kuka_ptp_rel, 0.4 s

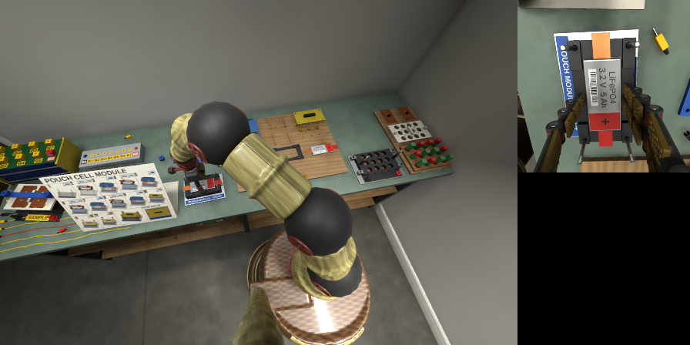R joints -46 29 35 83 0 33 129, 445 427 60, 0 0 -100, 99 12 0, 60. Torso joints 272. Camera 40 192 942, 45 -5 -89, -9 -100 0

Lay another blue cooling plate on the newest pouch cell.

PTP_REL {A1 -0.01, A2 -1.21, A3 -0.40, A4 0.57, A5 0.00, A6 1.03, A7 0.02}
GRIP(61.5)
